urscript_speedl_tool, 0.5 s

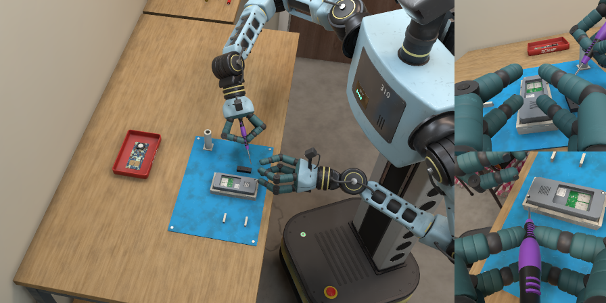R 53 1065 854, 22 66 -71, -97 13 -19, 3, tips 18 -10 107, 19 9 108, -19 5 109, -19 -5 109. L 96 1046 754, -98 7 18, 19 19 96, 14, tips 19 15 131, 19 -15 131, -19 -15 131, -19 15 131. Base. Camera 1135, 0 79 62, 100 0 0

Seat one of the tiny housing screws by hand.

speedl(in_tool([0.000, 0.000, 0.000, 0.00, 0.00, 0.00]), a=5) # right
rq_move(255) # right
set_thumb([0.000, 0.000, 0.000]) # right
set_index([0.000, 0.000, 0.000]) # right
set_middle([0.000, 0.000, 0.000]) # right
set_ring([0.000, 0.000, 0.000]) # right
speedl(in_tool([0.001, 0.007, 0.001, 0.02, 0.00, 1.50]), a=5) # left
rq_move(223) # left
set_thumb([0.000, 0.000, 0.000]) # left
set_index([0.000, 0.000, 0.000]) # left
set_middle([0.000, 0.000, 0.000]) # left
set_ring([0.000, 0.000, 0.000]) # left
set_base([0.000, 0.000, 0.000])
